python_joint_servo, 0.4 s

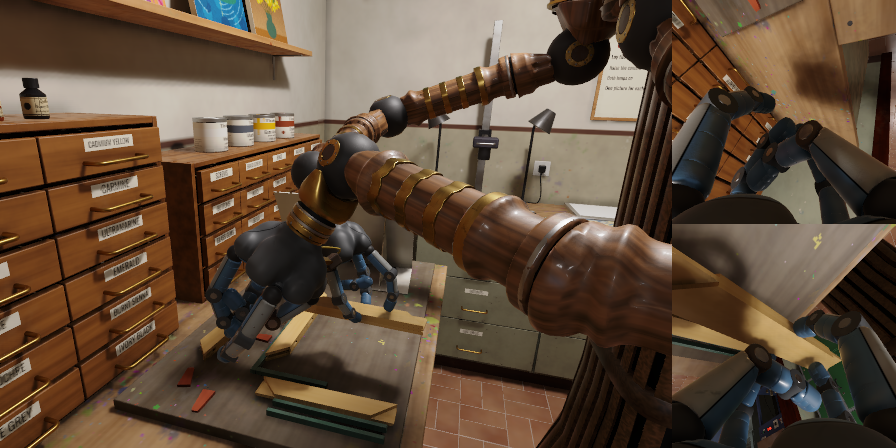R joints 8 72 -101 89 94 -80 -92, 482 154 1022, -37 4 -93, -92 13 37, 6, tips 0 34 122, 28 0 178, 0 60 179, -27 0 180. L joints 91 63 -104 131 30 -82 63, 598 447 1106, 51 20 -83, -78 -31 -55, 0, tips 0 -33 118, 27 0 179, 0 4 158, -27 0 179. Torso joints 546. Base. Camera 331 886 1423, 26 -92 -29, -96 -27 2
right.servo_j([0.132, 1.255, -1.761, 1.548, 1.638, -1.393, -1.603])
right.gripper.move(0.006)
right.move_thumb(0.000, 0.034, 0.122)
right.move_index(0.028, 0.000, 0.178)
right.move_middle(0.000, 0.060, 0.179)
right.move_ring(-0.027, 0.000, 0.180)
left.servo_j([1.580, 1.099, -1.820, 2.284, 0.531, -1.431, 1.106])
left.gripper.move(0.000)
left.move_thumb(0.000, -0.033, 0.118)
left.move_index(0.027, 0.000, 0.179)
left.move_middle(0.000, 0.004, 0.158)
left.move_ring(-0.027, 0.000, 0.179)
torso.move(0.546)
base.move(0.000, 0.000, 0.000)

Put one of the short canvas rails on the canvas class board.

right.servo_j([0.017, 1.203, -1.783, 1.348, 1.609, -1.369, -1.814])
right.move_thumb(0.000, 0.034, 0.121)
right.move_index(0.021, 0.000, 0.176)
right.move_ring(-0.021, 0.000, 0.177)
left.servo_j([1.580, 1.097, -1.823, 2.285, 0.527, -1.431, 1.107])
left.move_thumb(0.000, -0.034, 0.121)
left.move_middle(0.000, 0.014, 0.151)
left.move_ring(-0.027, 0.001, 0.179)
torso.move(0.547)
